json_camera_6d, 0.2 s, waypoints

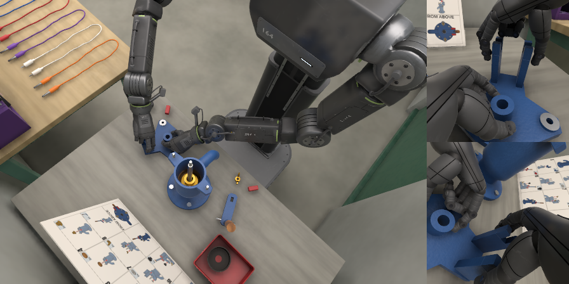R -226 -12 954, -28 43 86, 34 88 -33, 68, tips 13 -1 105, 20 78 105, 5 80 105, -8 34 55, -18 33 50. L -160 -16 1009, -59 -16 79, 64 -68 34, 22, tips 13 -15 105, 13 -63 105, 5 -36 62, -8 -34 56, -17 -33 50. Base. Camera 962, 9 -38 -92
{"right": {"position": [-0.226, -0.012, 0.954], "rotation": [0.898, -0.196, 0.395, 0.337, 0.882, -0.329], "gripper": 0.068, "thumb": [0.013, -0.001, 0.105], "index": [0.020, 0.078, 0.105], "middle": [0.005, 0.080, 0.105], "ring": [-0.008, 0.034, 0.055], "little": [-0.018, 0.033, 0.050]}, "left": {"position": [-0.160, -0.016, 1.009], "rotation": [-0.484, -0.710, -0.511, 0.644, -0.685, 0.341], "gripper": 0.022, "thumb": [0.013, -0.015, 0.105], "index": [0.013, -0.063, 0.105], "middle": [0.005, -0.036, 0.062], "ring": [-0.008, -0.034, 0.056], "little": [-0.017, -0.033, 0.050]}, "base": [0.000, 0.000, 0.000]}

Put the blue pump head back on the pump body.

{"right": {"position": [-0.226, -0.012, 0.954], "rotation": [0.898, -0.196, 0.394, 0.337, 0.883, -0.328], "gripper": 0.060, "thumb": [0.013, 0.003, 0.105], "index": [0.020, 0.073, 0.105], "middle": [0.005, 0.075, 0.105], "ring": [-0.008, 0.034, 0.056], "little": [-0.017, 0.033, 0.050]}, "left": {"position": [-0.160, -0.016, 1.009], "rotation": [-0.484, -0.710, -0.511, 0.644, -0.685, 0.341], "gripper": 0.016, "thumb": [0.013, -0.019, 0.105], "index": [0.013, -0.058, 0.105], "middle": [0.005, -0.037, 0.062], "ring": [-0.008, -0.035, 0.055], "little": [-0.017, -0.033, 0.050]}, "base": [0.000, 0.000, 0.000]}
